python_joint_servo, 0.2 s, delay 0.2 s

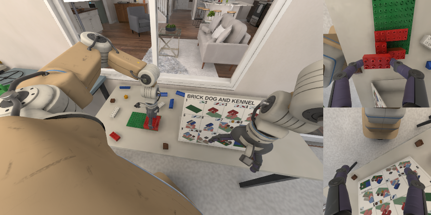R joints 115 -3 -106 95 -71 22 99, 345 -39 243, 0 0 -100, 0 100 0, 126, tips 0 -74 146, 0 74 147. L joints 97 52 -118 117 -67 -8 2, 319 335 104, 0 0 -100, 87 49 0, 56, tips 0 36 146, 0 -37 146. Torso joints 493. Base. Head 42 48. Camera 81 55 640, 49 45 -75, 67 -74 0
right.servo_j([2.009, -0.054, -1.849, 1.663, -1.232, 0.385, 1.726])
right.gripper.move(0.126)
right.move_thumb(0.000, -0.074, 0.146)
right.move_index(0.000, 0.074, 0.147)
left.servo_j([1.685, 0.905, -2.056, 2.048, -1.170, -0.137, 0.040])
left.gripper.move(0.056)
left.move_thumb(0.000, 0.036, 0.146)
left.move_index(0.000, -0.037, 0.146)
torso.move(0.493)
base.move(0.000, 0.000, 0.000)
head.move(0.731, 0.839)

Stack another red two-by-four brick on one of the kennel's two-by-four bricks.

right.servo_j([2.010, -0.053, -1.848, 1.665, -1.232, 0.384, 1.727])
left.servo_j([1.660, 0.870, -2.052, 1.956, -1.149, -0.125, -0.014])
left.gripper.move(0.042)
left.move_thumb(0.000, 0.004, 0.135)
left.move_index(0.000, 0.011, 0.127)
head.move(0.729, 0.839)
